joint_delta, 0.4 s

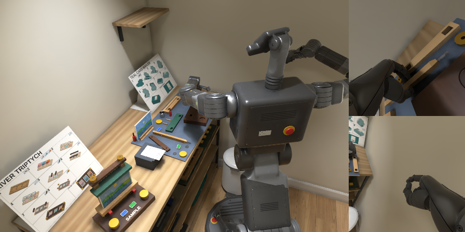R joints 69 75 -49 124 67 -67 37, 460 -292 1176, 26 5 -97, 94 20 26, 0, tips 32 78 95, 28 110 121, 6 40 64, -10 38 59, -22 37 55. L joints 68 18 -78 36 68 -37 -14, 700 203 870, 12 21 -97, -86 51 0, 20, tips 15 -29 124, 23 -64 125, 6 -64 125, -10 -40 66, -21 -39 60. Torso joints 374. Base. Camera -842 435 1860, 80 -3 -59, -9 -99 -7

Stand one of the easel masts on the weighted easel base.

Ri500500500m500500500r500499500l501500501 L498491502482504504486495t500496500i501502500m500503500r500500500l501500499 B500500500
